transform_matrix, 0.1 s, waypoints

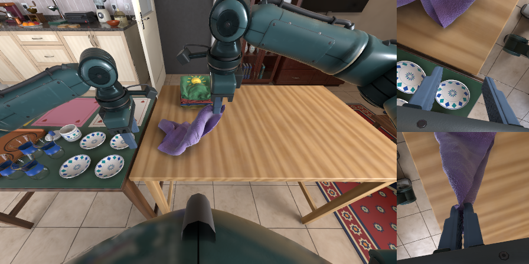R 446 -51 1036, 17 0 -99, 99 -1 17, 5. L 414 196 953, 5 0 -100, -98 -18 -5, 54. Base. Head 0 45. Camera 111 0 1277, 71 0 -71, 0 -100 0
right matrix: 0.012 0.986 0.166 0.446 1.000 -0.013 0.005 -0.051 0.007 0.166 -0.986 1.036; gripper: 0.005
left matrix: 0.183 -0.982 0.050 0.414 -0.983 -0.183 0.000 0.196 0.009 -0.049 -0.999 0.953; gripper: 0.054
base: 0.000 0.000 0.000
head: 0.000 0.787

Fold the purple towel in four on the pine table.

right matrix: 0.012 0.988 0.151 0.450 1.000 -0.013 0.005 -0.056 0.007 0.151 -0.988 1.065; gripper: 0.000
left matrix: 0.192 -0.980 0.055 0.414 -0.981 -0.193 -0.005 0.196 0.015 -0.053 -0.998 0.954
head: 0.000 0.801
